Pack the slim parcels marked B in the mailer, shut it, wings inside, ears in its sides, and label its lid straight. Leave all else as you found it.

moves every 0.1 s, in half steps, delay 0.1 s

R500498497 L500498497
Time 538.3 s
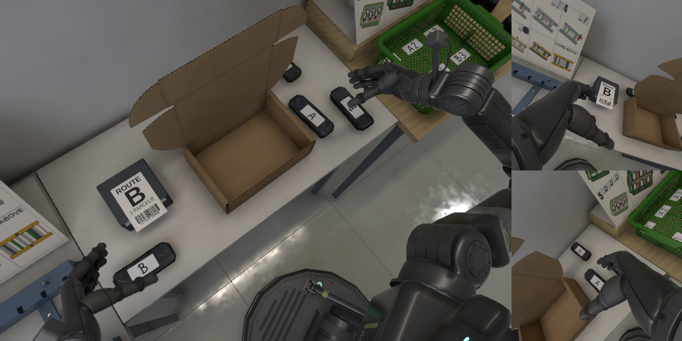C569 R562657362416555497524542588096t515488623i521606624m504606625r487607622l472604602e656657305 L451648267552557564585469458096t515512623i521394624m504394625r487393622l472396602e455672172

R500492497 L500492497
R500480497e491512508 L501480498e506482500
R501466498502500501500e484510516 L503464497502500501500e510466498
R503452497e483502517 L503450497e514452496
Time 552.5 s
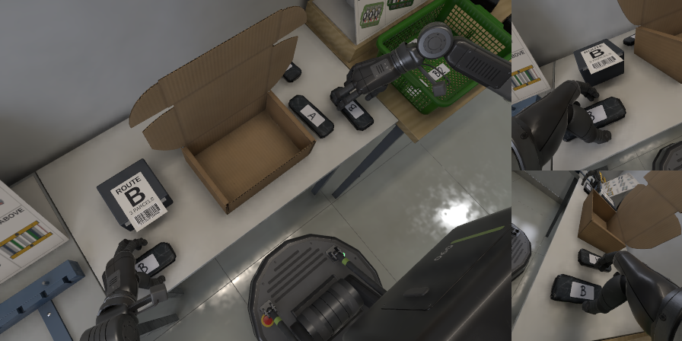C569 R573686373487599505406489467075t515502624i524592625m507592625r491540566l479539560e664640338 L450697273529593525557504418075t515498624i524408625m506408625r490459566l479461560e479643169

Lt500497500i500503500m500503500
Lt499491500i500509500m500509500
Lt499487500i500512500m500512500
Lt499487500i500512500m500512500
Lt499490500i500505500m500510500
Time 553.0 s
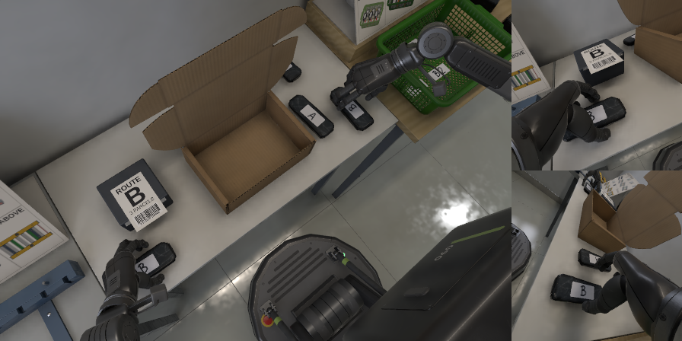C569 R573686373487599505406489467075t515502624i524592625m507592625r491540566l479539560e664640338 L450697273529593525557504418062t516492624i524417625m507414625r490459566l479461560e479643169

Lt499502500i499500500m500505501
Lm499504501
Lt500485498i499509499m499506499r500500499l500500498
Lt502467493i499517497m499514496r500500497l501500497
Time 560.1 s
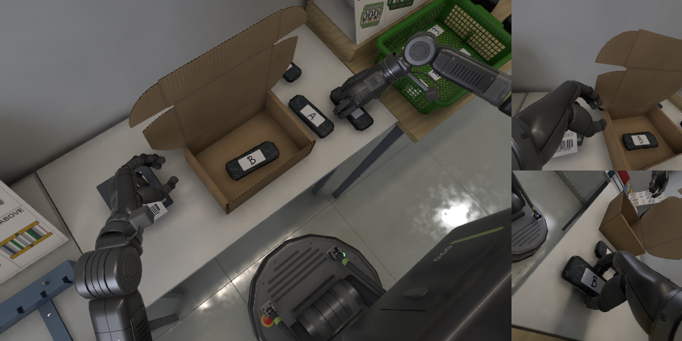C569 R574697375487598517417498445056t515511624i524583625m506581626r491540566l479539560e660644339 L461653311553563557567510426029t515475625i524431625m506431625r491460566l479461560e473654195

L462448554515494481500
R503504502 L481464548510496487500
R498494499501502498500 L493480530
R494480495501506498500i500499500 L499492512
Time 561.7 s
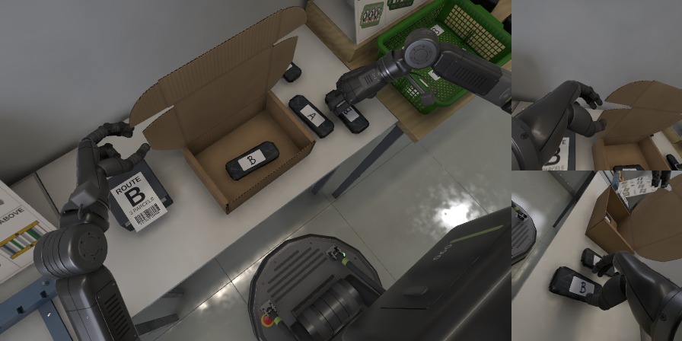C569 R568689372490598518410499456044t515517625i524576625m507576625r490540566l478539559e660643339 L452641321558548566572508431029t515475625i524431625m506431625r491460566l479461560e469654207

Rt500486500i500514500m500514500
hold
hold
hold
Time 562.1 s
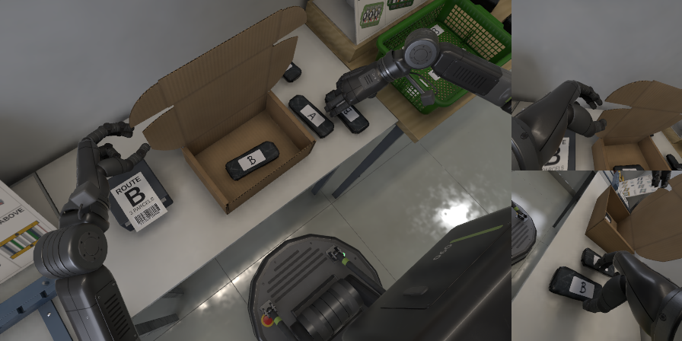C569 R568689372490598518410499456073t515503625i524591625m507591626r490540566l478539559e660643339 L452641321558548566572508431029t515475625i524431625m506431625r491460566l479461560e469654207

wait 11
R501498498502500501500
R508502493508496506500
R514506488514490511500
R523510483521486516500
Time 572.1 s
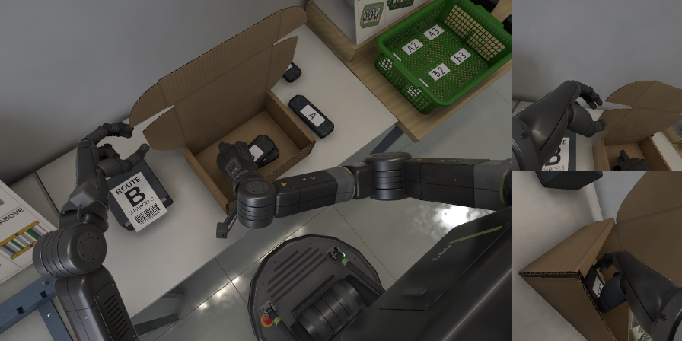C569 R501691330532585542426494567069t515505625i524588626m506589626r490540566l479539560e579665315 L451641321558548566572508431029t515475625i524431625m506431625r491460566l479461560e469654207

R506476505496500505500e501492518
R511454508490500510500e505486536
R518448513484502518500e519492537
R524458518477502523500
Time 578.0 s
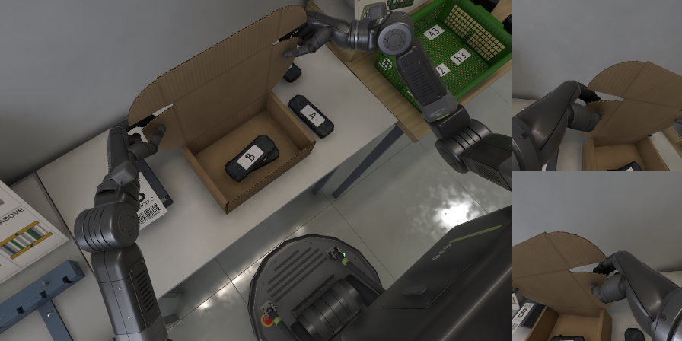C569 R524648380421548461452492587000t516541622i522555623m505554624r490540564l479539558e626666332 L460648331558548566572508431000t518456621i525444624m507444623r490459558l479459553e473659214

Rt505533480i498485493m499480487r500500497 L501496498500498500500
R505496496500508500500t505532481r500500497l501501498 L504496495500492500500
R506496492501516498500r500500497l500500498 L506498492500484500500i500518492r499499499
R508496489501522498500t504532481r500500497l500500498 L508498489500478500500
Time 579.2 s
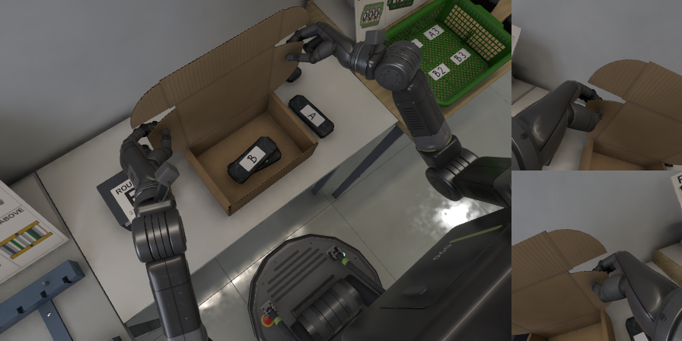C569 R526647376414550491485491598000t516543622i524554623m506554625r490542557l478541552e622674319 L463648328531550581591509460000t518456621i527445624m508443624r490457556l478458551e486669215

R501500486500524497500e474514465 L515498496500476500500t501471483m497518489
R500500487501522498500e485508476 L515498496500476500500
R498498486500522500500e494504488 L516498499497478500500
R498500486498524499500t505531482m498477484e493502492 L516498499497478500500
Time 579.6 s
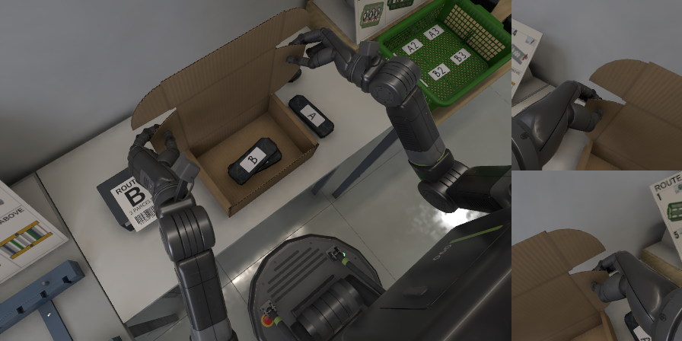C569 R526647375414551506501490600000t515543622i524554623m506555626r490543556l478542551e618676312 L464647327516550585597509476000t518455620i527445624m508443625r490457556l478458551e495674219

R496498485498524499500e491502496 L517498501497478500500
R495498484500522497500e488500499 L517498501497476500500e532510524
R495498484500522497500e487500500 L516498502497476500500t503473484m497519488e514504518
R492498484498522499500e484498505 L518498503498478499500e501498516
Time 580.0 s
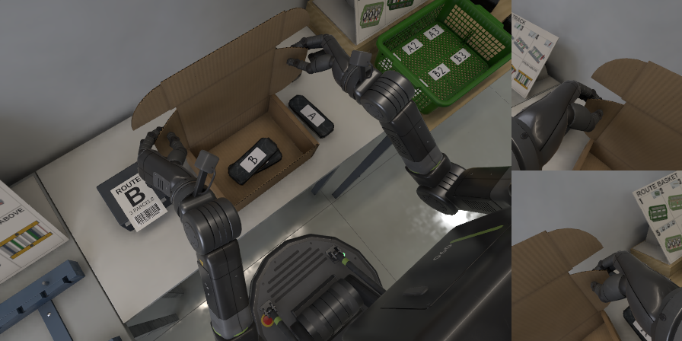C569 R527647373417552519517491598000t515543622i524554623m506555625r490543556l478542551e617677311 L466647326502552586599509492000t517455620i527445624m508442625r490457556l478458551e503677224

R492500484497522498500e481496508 L518500503498480499500e495496519
R491500483492520497500t506530483i495484492m498476484e478494516 L519500505496480495500e491494526
R489500482488520499500e473492519 L521498506494482491500i493518491e487492530
R489498482486518499500e470490523 L522498507495482486500e485488536
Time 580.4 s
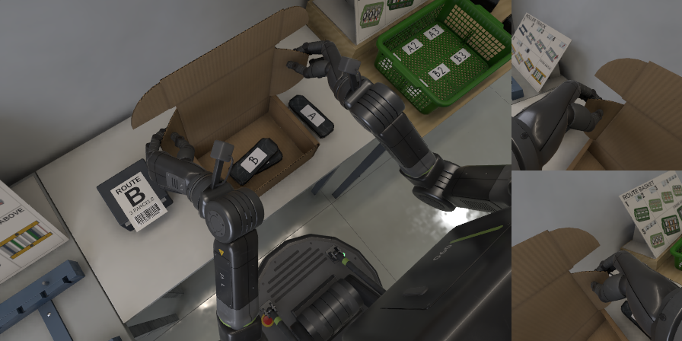C569 R527647371421553531532493594000t515543622i518555623m506554625r490543556l478542551e614676313 L468647326490553584600507507000t518455620i526445624m508442624r490457556l478458551e503676227

R489500482486518499500e469488524 L521500506495482486500e485488536
R488500483484518501500e469486524 L522500507496482485500e485488536
R488502483486518502500e470486523 L521500509498484486500e488488536
R489502484485516504500e470488520 L520500510501484486500e502492537
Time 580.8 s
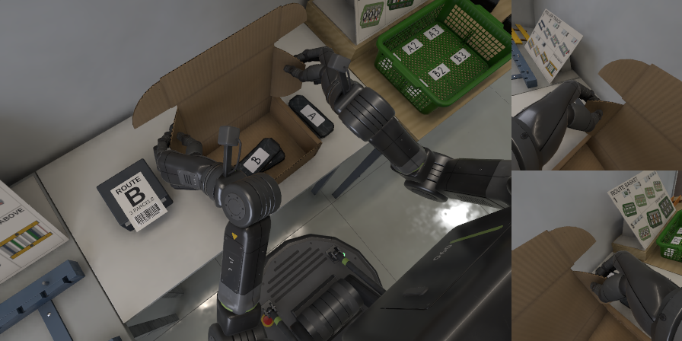C569 R525647368425555536545502589000t515542622i517553623m506553624r490543556l478542551e608674317 L471647326484556582598498520000t517455620i523444624m508442624r490457556l478458551e500674233

R488502486486516505500t505532481i503485493m499479486e465492506 L520502510501482486500e518496539
R488502486487518508500e462496491 L520502510504482485500
R486502482488518509500 L521502509504484485500
R485502481488516509500i493489495 L520504510505484486500
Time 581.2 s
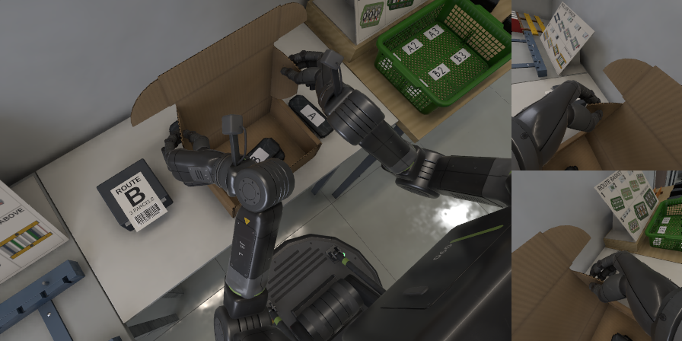C569 R524647366428555542556511582000t517540623i528552623m506552624r490543556l478542551e602672319 L473647327478555581594489533000t517456621i522445624m508443623r490457556l478458551e502673240

R483504480490516510500 L521504509507484488500
R491506476493516512500 L524510501510484490500t505471483i497517492
R501514466496514515500t504534480i498487493 L530516490513486492500
R511526456501508516500 L538528476515490496500
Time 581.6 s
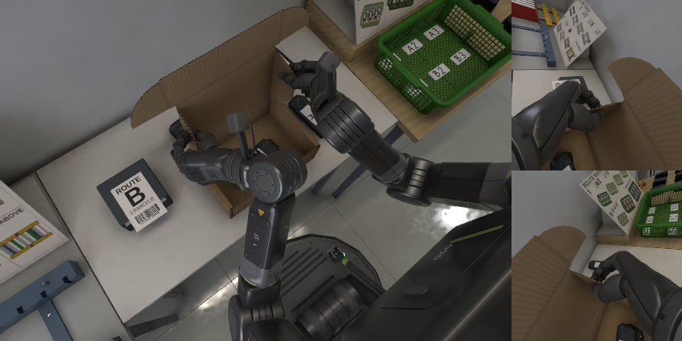C569 R524648363430552548565519574000t516540623i522553623m506554624r490543556l478542551e596673314 L477647327472552581588480543000t516457622i518445623m507444623r490457556l478458551e508673245

R519536449502504517500e551526456 L541538466516494499500t506468481i503514493e529526439
R523546450504498515500i496489495e570526458 L539550462513500500500m498516492
R521554453504496515500e581524459 L535558464513504500500
R519564459505492514500 L530564470514506501500
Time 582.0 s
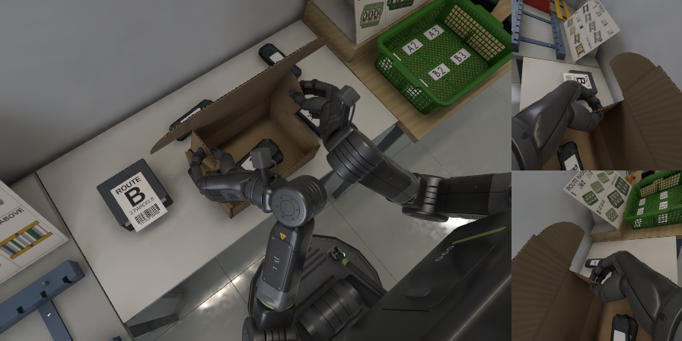C569 R529653355426541554566524572000t515540623i524552622m506555625r490543556l478542551e604677306 L484653319467542585586476545000t517458622i522446623m510443624r490457556l478458551e514678234

R515570464505492514500m498476484 L527568475516508502500
R512568471506490512500 L521568483515508504500t504468481m495518490
R507560478504492511500 L518558486512508504500
R502542484502492507500 L515542494506506502500
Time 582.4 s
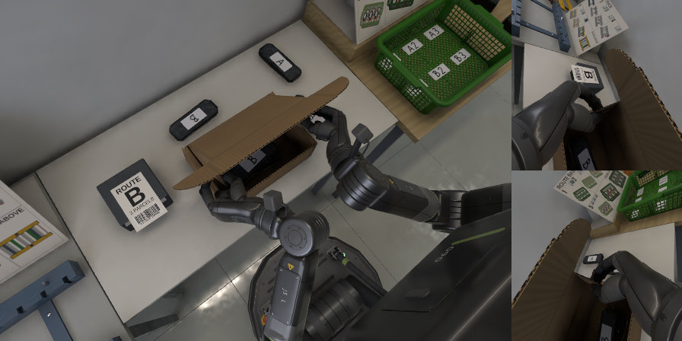C569 R534663348422530554561524575000t514541622i522552622m507556625r490543556l478542551e621680298 L488663313468530590588474540000t516458622i522446623m507443624r490457556l478458551e517680215

R496524492t507533481m497475483 Lt506468481i498513495m498519489
hold
hold
hold
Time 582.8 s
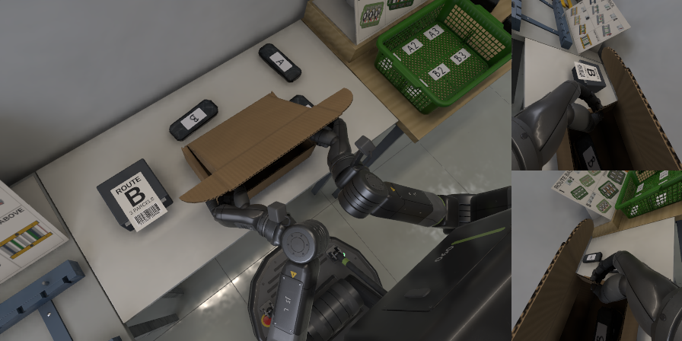C569 R534666347421526555560524576000t514541622i522552622m507556625r490543556l478542551e627680296 L489666312468527591589474539000t516458622i522446623m508443624r490457556l478458551e518680210

Rt504518492i499495498m498486492 Lt502483492i499507497m498510495
Rt499500500i500499500m500499500 Lt499500500i500501500m499500500
Rt500499500i500501500m500501500 Lt500501500i500499500m500499500
R493506500t500499500i500501500m500502500 Lt500501500i500499500m500498500
Rt500499500i500502500m500502500 Lt500501500i500498500m500498500
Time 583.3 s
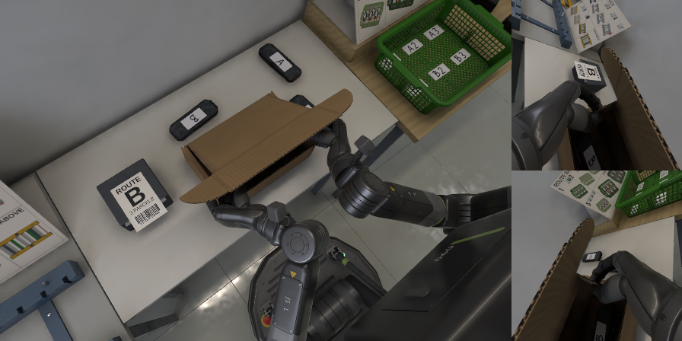C569 R534667347420527554560525576002t514538623i523553623m508557626r490543556l478542551e627680296 L489667312469528591589474538002t516460623i522444624m508442625r490457556l478458551e518680209

Rt500498500i500502500m500503500 Lt500502500i500498500m500497500
Rt500493500i500509501m500508499r500498504l501498502 Lt500508501i500493501m500495500r500500503l501502502
Rt501493501i500512502m499508499r500499503l500499502 Lt499508501i501491501m499495500r500501504l501502503
Rt501494501i500512502r500498507l500499504 Lt499507501i501491501m499496500r501503504l500502506
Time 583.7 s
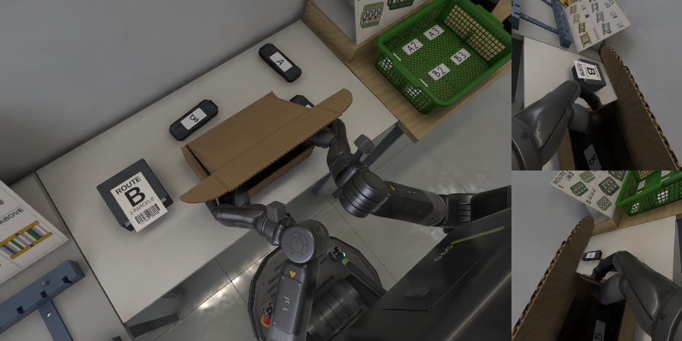C569 R534667347420528553559526577010t514536623i523559623m508562626r490543557l478542551e627680296 L490667313470528591589474538010t516463623i522439624m508437625r490458557l478459552e518680209

Ri501505502m498502500r500499504l500499503 Li501496501m498499500r500501505
R508496496i501499501m499499500r500500504l501498504e508498503 L502498491t500502501i500502501r500501505e492498491
R523492483i500495500m499497500r500500502e521498496 L507492475500502500500i500505500r500500504l501500502
R539488472498502499500m500497500r500500502l501499504e531498486 L511486458i500504500m499502501l501500502
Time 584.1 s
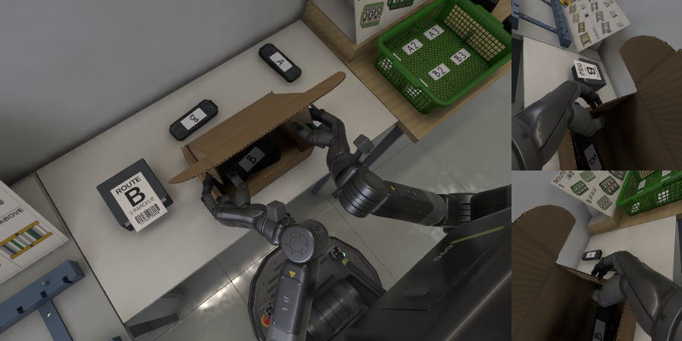C569 R534667347419528552559526577023t515530624i524568626m506568625r490541563l478540556e628680297 L490667312470528591589474538023t515470624i523432626m506432625r490460563l478461558e517680209

R545484467r500500502l500500502e536496479 L515484451500502500500t500501500m500502500
R544484468499502502500i500499500r500499501e536494479 L516484449500502500500r500500501
R539486472r500499501l500500501e533494480 L511486456m501501500
R527492481500502500500e525496484 L507490468
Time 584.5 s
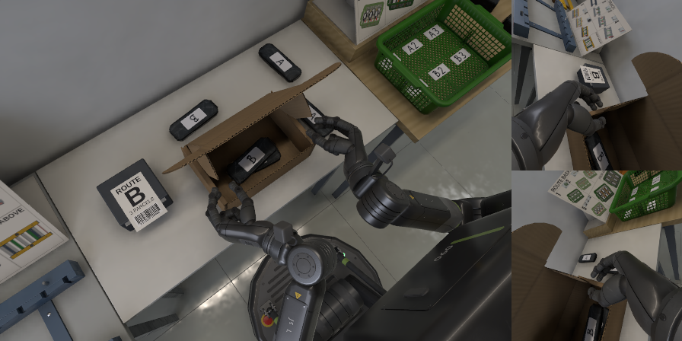C569 R542664340420529553560526576020t515530624i523564625m506565625r490541565l479539559e634679293 L493664303471528592590474536021t515471624i523436626m506435625r490460566l479461559e517679200

R512494491
hold
hold
hold
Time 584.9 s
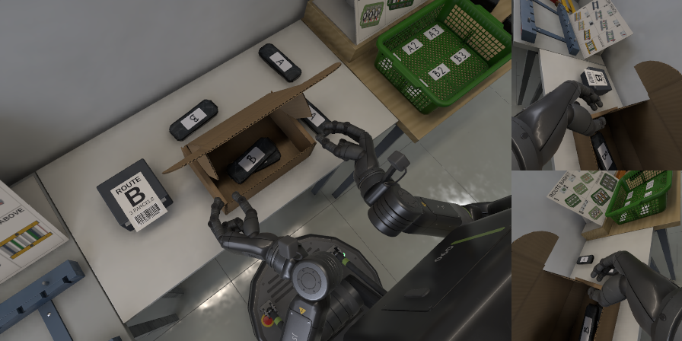C569 R546663337420529553560526576020t515530624i523564625m506565625r490540566l479539560e637678291 L494663299472528592590474536021t515471624i523436626m506435626r490460566l479461560e517678196

hold
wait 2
R498500503 L499502504
hold
hold
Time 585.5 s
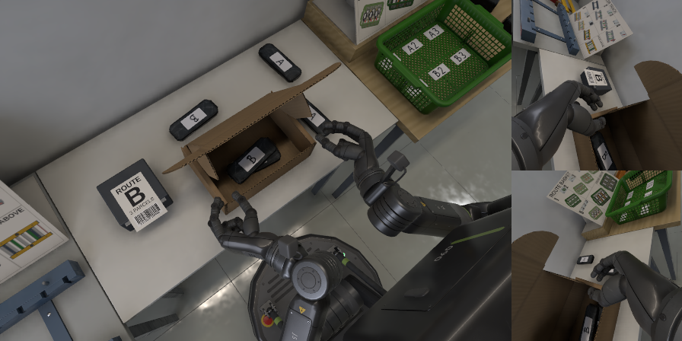C569 R546663338420528554560526576020t515530624i523564625m506565625r490540566l479539560e637678291 L494663299472528592590474536021t515471624i523436626m507435626r490460566l479461560e517678196

hold
R498506513504492498500t500496500i500504500m500503500 L484502505495508504500t500503500i500497500m500497500
R493514525509482494500t500490500i500509500m500509500 L469508511490514510500t500508500i500491500m500492500
R492518537512472491500t500486500i500514500m500514500 L459510514484518515500t500513500i500486500m500487500
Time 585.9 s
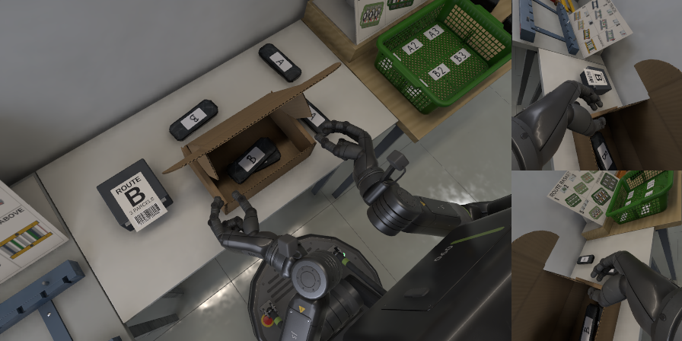C569 R546663338420528552559525577021t515529624i523565625m506565625r490540566l479539560e638678292 L493663299473529592590475535022t515472624i523435626m507435626r490460566l479461560e516677196

R491520541511466488500t500483500i500516500m500516500e564462578 L458510516478520519500t500516500i500484500m500484500
R496516542510462487500t500485500i500515500m500515500e565452587 L455504513474520521500t500518500i500483500m500483500
R497512540508462486500 L456504512473522522500t500514500i500486500m500486500
R499506537505460484500 L453506512474524521500t500509500
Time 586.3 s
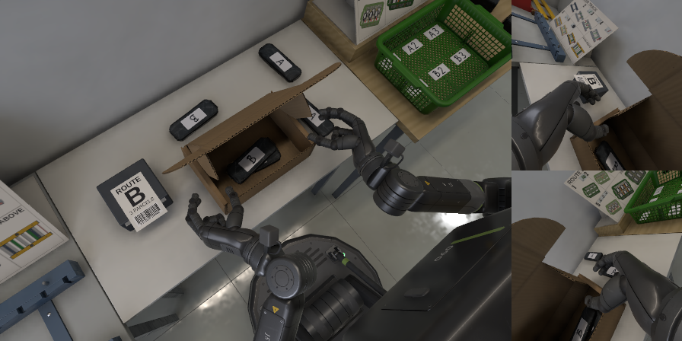C569 R544667345412530537542515589059t515510624i524584626m506584625r490540566l479539560e649672307 L485665302481539590596490525059t515490624i524416626m507416626r490460566l479461560e504674194

R502500534505462484500 L451504515475526519500e417456490
R506494532506460482500 L443502519477528517500
R508492529508462483500 L439500524478530516500
R512484527508462483500 L439498531479532511500
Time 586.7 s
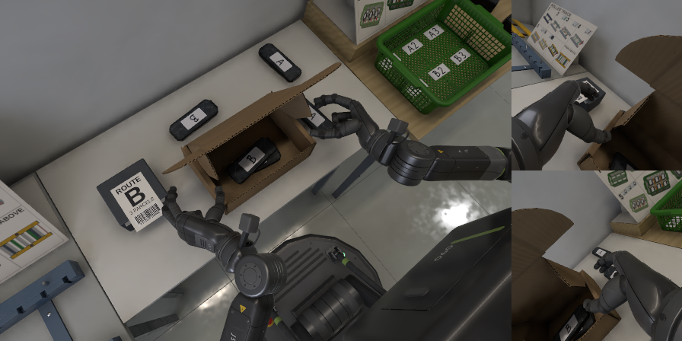C569 R544668351409539514518508598067t515506624i524588625m506588625r490540566l479539560e660659322 L476667305490552585599507508076t515499624i524408626m507408626r490460566l479461560e488666193

R516480522508462483500e544396568 L439494537481534508500
R518472519508462483500 L439494541484536508500
R524470515509462482500 L436494544485536506500
R524464511512462481500 L437494547486538502500e434428520
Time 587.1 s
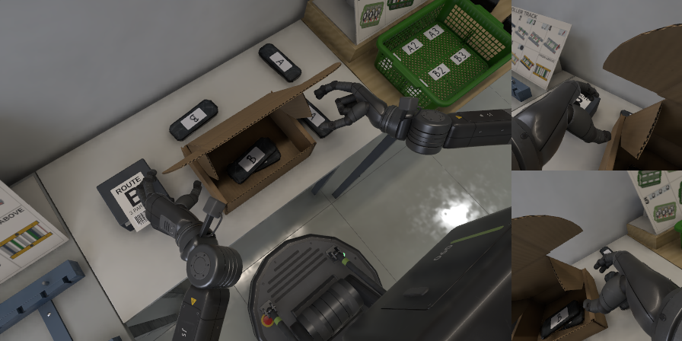C569 R547665354413549493493501600068t515506624i524588625m506588625r490540566l479539560e668639335 L464667311505562578598513484076t515499624i524408626m507408626r490460566l479461560e473654193

R527462508512462481500 L437496550487538500500e438430528
R528458506512464481500 L442500556488540499500
R530456503513464482500 L452510564490540500500
R528452499515464484500 L466522577492540501500
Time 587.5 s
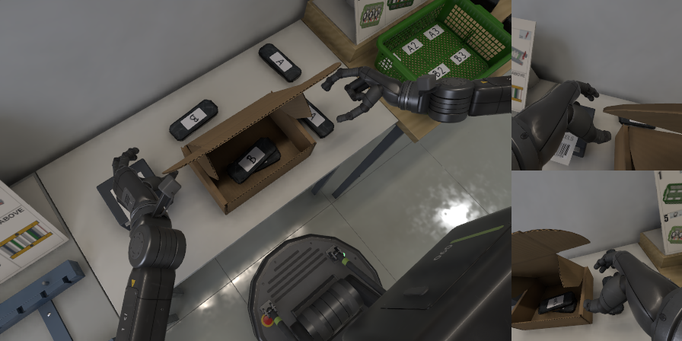C569 R553658356424561477468496595068t515506624i524588625m506588625r490540566l479539560e674618341 L453667321523569569590511458076t515499624i524408626m507408626r490460566l479461560e461641199

R528452496516466482500 L483538588492538501500
R526450492516466482500 L501550598492538501500
R524450491518466483500 L512558600493536502500
R520448490519464485500 L529562595495532504500
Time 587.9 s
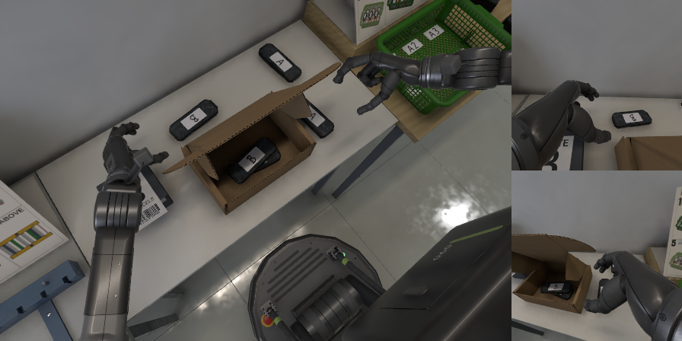C569 R559649355439573468446492584068t515506624i524588625m506588625r490540566l479539560e678603340 L449673337540573556576509435076t515499624i524408626m507408626r490460566l479461560e455635216

R516448489519466485500 L541558581496526505500
R511444486519464485500 L547550563496518505500
R505444486519464485500 L541538541496510502500
R500446487521464486500 L524520518
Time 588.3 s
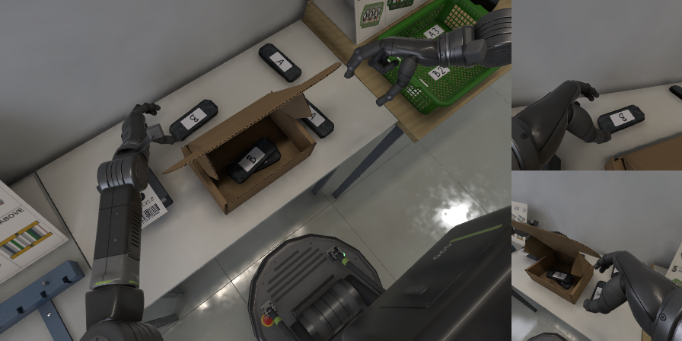C569 R563639353455583466427488568068t515506624i524588625m506588625r490540566l479539560e680599339 L455684353548575546562508422076t515499624i524408626m507408626r490460566l479461560e459637235

R494448491522464487500 L509508504500502500500
R488452493521466489500
R484454495521466489500
R478456499521464489500
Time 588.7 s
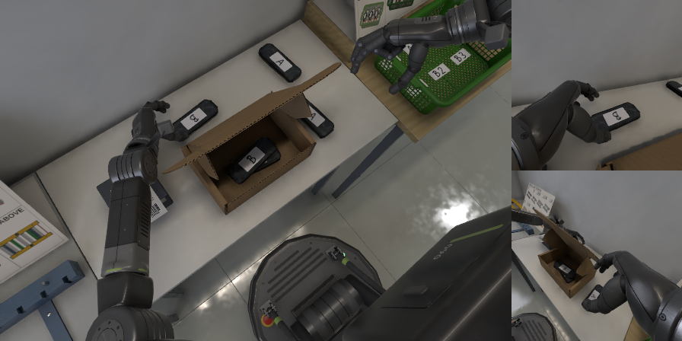C569 R563630352471591470412487546068t515506624i524588625m506588625r490540566l479539560e675604344 L458687356548576544560508421076t515499624i524408626m507408626r490460566l479461560e460638239

R476460499523464490500
R472468501522466491500
R469472501522466491500
R466476502520466490500
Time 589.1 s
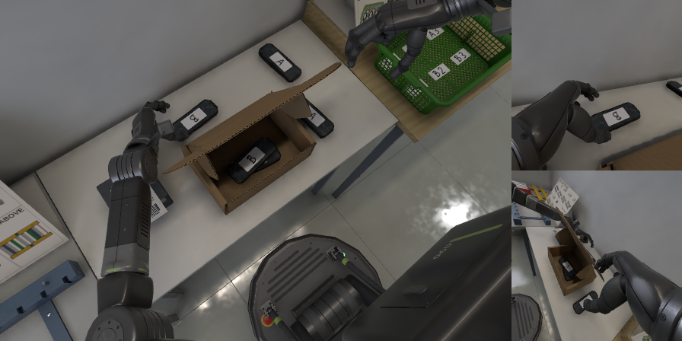C569 R559622352483596479403488522068t515506624i524588625m506588625r490540566l479539560e661612354 L458687356548576544561508421076t515499624i524408626m507408626r490460566l479461560e460638239

R464478501522464491500
R463482502520464493500
R463484502520464493500
R463490502520464493500
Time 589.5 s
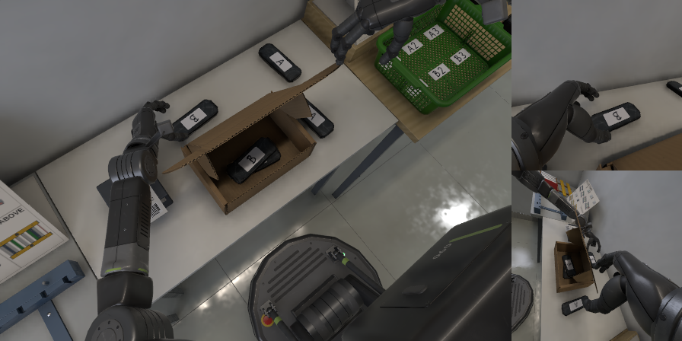C569 R552619354493599490400493496068t515506624i524588625m506588625r490540566l479539560e645614361 L458687356548576544561508421076t515499624i524408626m507408626r490460566l479461560e460638239

R463494502520464493500
R463498502520464493500
R463500502520464493500
R466502502521464496500
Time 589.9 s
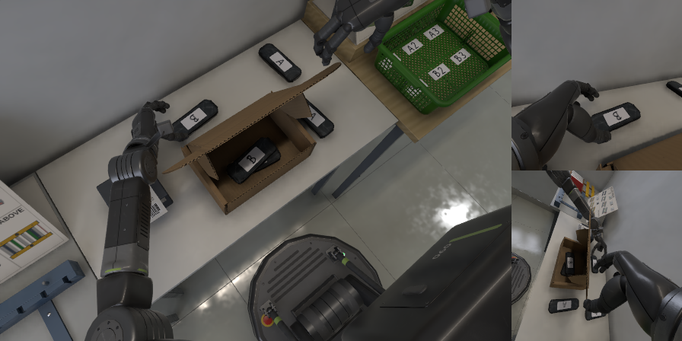C569 R545617355499600503404500471068t515506624i524588625m506588625r490540566l479539560e631613365 L458687356548576544561508421076t515499624i524408626m507408626r490460566l479461560e460638238

R469504501521464496500e452488507
R469506501519462495500e456488505
R469508501519462495500
R469512501518464496500
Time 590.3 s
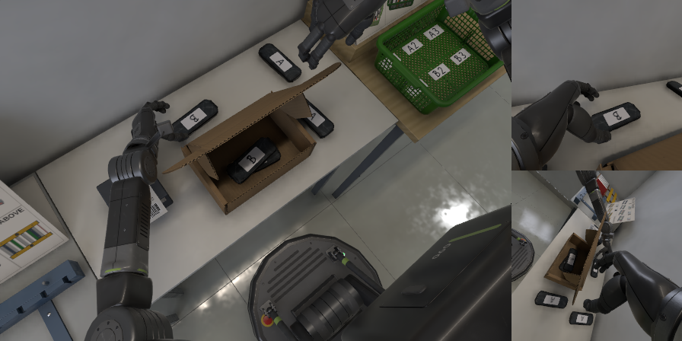C569 R538619356500599517415509448068t515506624i524588625m506588625r490540566l479539560e620611366 L458687356548576544561508421076t515499624i524408626m507408626r490460566l479461560e460638238

R473518499518466499500
R482528497514472498500
R492534494510482497500
R498524496506492499500
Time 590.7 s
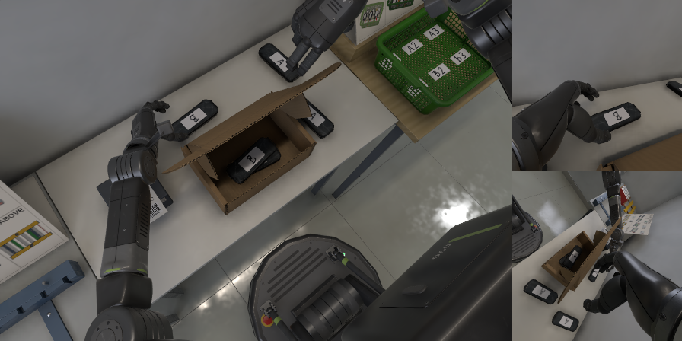C569 R532622357497596528429518432068t515506624i524588625m506588625r490540566l479539560e614611366 L458687356548575544561508421076t515499624i524408626m507408626r490460566l479461560e460638238

hold
hold
hold
hold
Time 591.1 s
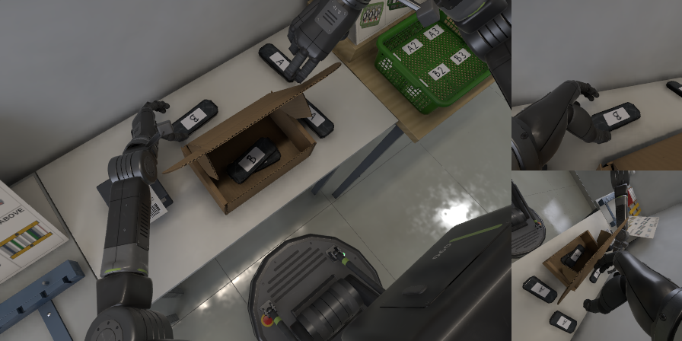C569 R532626357497595530432520430068t515506624i524588625m506588625r490540566l479539560e613612366 L458687356548575544561508421076t515499624i524408626m507408626r490460566l479461560e460638238

hold
R502498497
R504498495 L502496497
hold
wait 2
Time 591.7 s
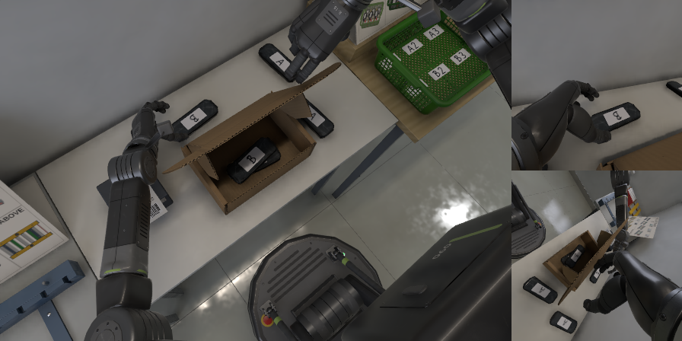C569 R532626356497595530432520430068t515506624i524588625m506588625r490540566l479539560e614612366 L458687355548576544561508421076t515499624i524408626m507408626r490460566l479461560e460638238

L520512510500502500500
L536528522497504500500
L542536524e519512535
L531530519
L520528510
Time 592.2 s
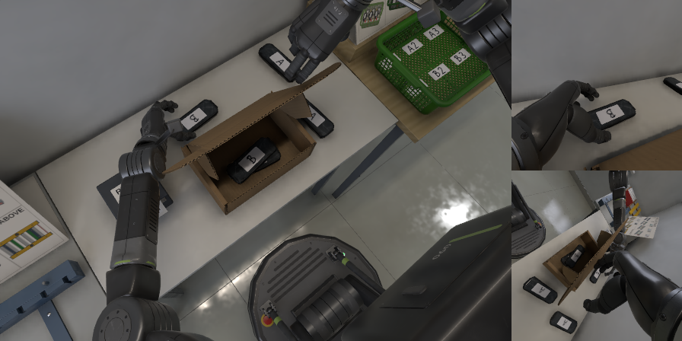C569 R532626356497595530432520430068t515506624i524588625m506588625r490540566l479539560e614612366 L463692359549576542559506420076t515499624i524408626m507408626r490460566l479461560e463640242

L514526505
L509518502
hold
hold
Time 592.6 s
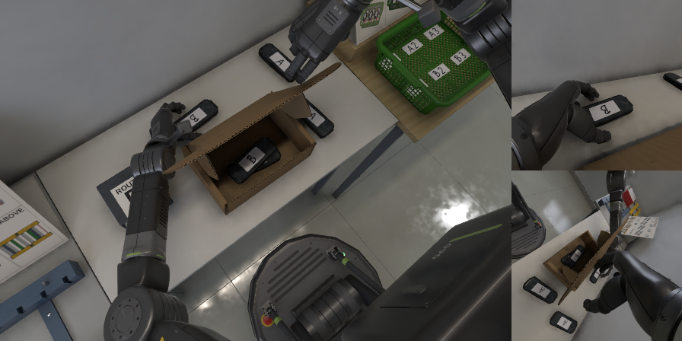C569 R532626356497595530432520430068t515506624i524588625m506588625r490540566l479539560e614612366 L466697361549576543559507420076t515499624i524408626m507408626r490460566l479461560e465642245

Lt500497500i500501500m500502500
Lt500492500i500507500m500508500
Lt500488500i500511500m500512500
Lt500489500i500510500m500512500
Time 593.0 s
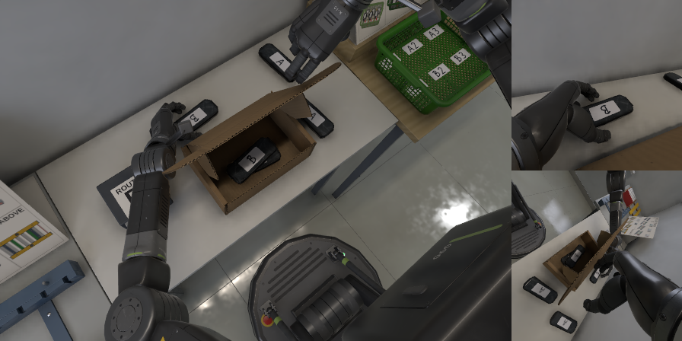C569 R532626356497595530432520430068t515506624i524588625m506588625r490540566l479539560e614612366 L466697361549576543559507420070t515495624i523410626m507411626r490460566l479461560e465642245

Lt500491500i500510500m500505500
Lt500502500i500505500m500505500
Lt500501500i500500499m500502500
Lt501483498i499507499m499509498r500500499l500500499
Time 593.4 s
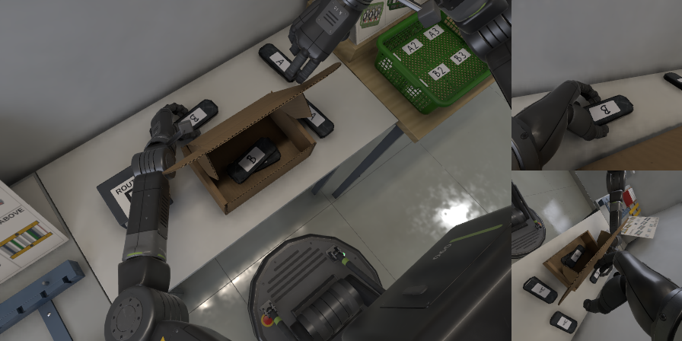C569 R532626356497595530432520430068t515506624i524588625m506588625r490540566l479539560e614612366 L466697361548576543559507420052t515487625i524421626m507421626r490460566l479461560e465642245

Lt503465492i499514498m499515495r500500497l500500497
Lt504457487i498520496m499520493l501500497
L501500496t503463489i499518496m500518494r500500497
L496490492497502500500t502466491r500500497l501499497
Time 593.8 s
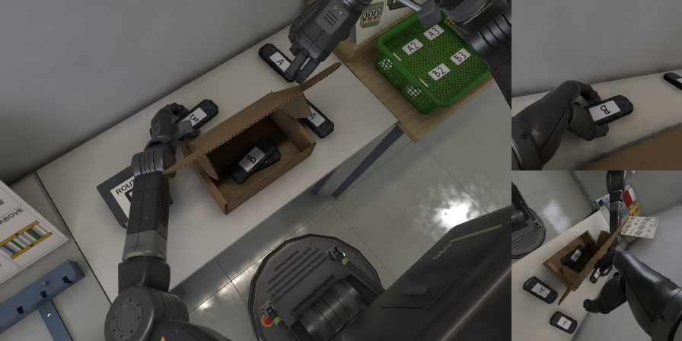C569 R532626356497595530432520430068t515506624i524588625m506588625r490540566l479539560e614612366 L466697361549576543559507420048t516485624i524422625m506423625r490460564l479461557e465642245

L489478484t501472494i499515498m500516496
L480464477496504505500t500478496i498511499m500513497r500500497l500500498
L475460471496504505500t500485497i498505499m500511497r500499497l500500498
L476464472496504505500t499489499i499503500m501509498
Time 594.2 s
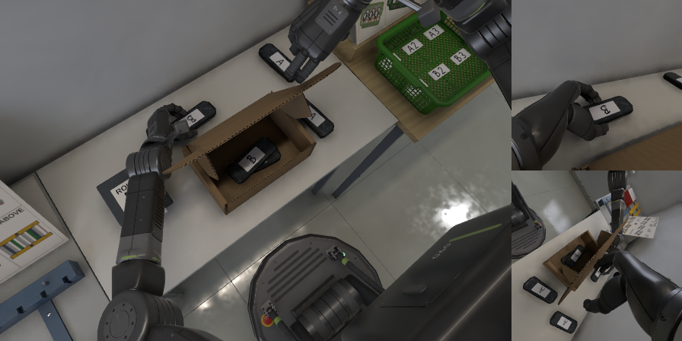C569 R532626357497595530432520430068t515506624i524588625m506588625r490540566l479539560e614612366 L464694358548578541558506419046t516484624i524425625m506422626r490460561l479460554e463640243

L483472477496504502500t499492499i499501500m501508498r500499497l500499498
L490482487498502503500t499493499i499500500m501507498
Lr500499499l500499499
L501498498500500500500t500491499m501508498r500498499
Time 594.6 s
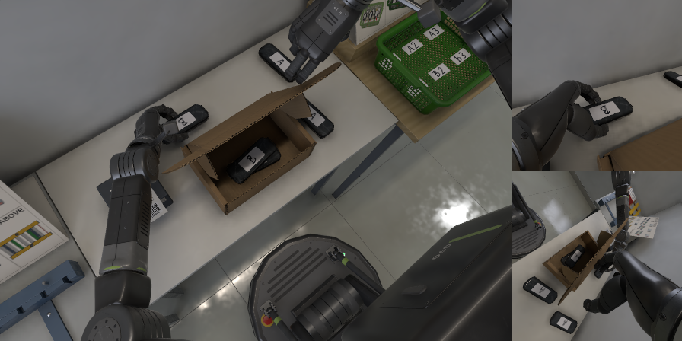C569 R532626356497595530432520430068t515506624i524588625m506588625r490540566l479539560e614612366 L460689354547580537556506417048t515486624i524425625m506422626r490459557l478459552e460637239

Lt500486499i499503500m501510498l500499500
Lt500484498i499504500m501511497
hold
L493486490499502502500t500486498m500510497l500500499
